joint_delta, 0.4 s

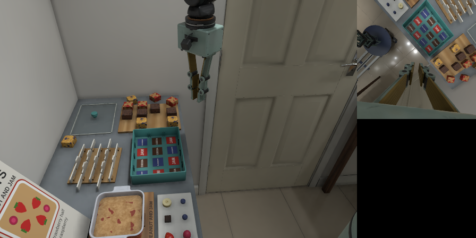R joints 57 31 114 -2 36 -95, 395 -571 225, -2 0 -100, 65 -76 -1, 16. Torso joints 221. Camera 534 184 677, -7 -80 -59, -100 9 0

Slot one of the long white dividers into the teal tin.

R426535453518505430500
